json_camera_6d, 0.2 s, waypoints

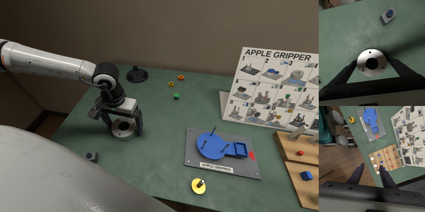R 442 79 200, 0 66 75, 68 -55 49, 57. L -141 91 568, 0 66 76, -97 -18 16, 123. Base. Camera 511, 0 -66 -76
{"right": {"position": [0.442, 0.079, 0.200], "rotation": [-0.737, -0.509, 0.444, 0.676, -0.553, 0.488], "gripper": 0.057}, "left": {"position": [-0.141, 0.091, 0.568], "rotation": [-0.244, 0.732, -0.636, -0.970, -0.183, 0.161], "gripper": 0.123}, "base": [0.000, 0.000, 0.000]}

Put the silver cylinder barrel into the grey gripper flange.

{"right": {"position": [0.442, 0.079, 0.200], "rotation": [-0.737, -0.509, 0.444, 0.676, -0.553, 0.488], "gripper": 0.057}, "left": {"position": [-0.141, 0.090, 0.567], "rotation": [-0.244, 0.733, -0.635, -0.970, -0.183, 0.161], "gripper": 0.083}, "base": [0.000, 0.000, 0.000]}
